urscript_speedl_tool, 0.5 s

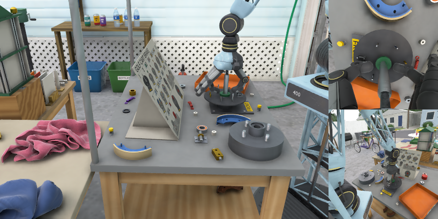R 253 481 1140, -1 100 -4, -100 -2 -7, 49, tips 0 -37 157, 30 120 161, 0 35 160, -30 115 166. Base. Camera 555, 0 44 90, 100 1 0

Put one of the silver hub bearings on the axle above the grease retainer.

speedl(in_tool([0.069, 0.006, -0.050, 0.02, -0.01, -0.63]), a=5)
rq_move(175)
set_thumb([0.000, 0.002, 0.002])
set_index([0.000, 0.002, -0.002])
set_middle([0.000, 0.000, 0.000])
set_ring([0.000, 0.012, -0.013])
set_base([0.000, 0.000, 0.000])
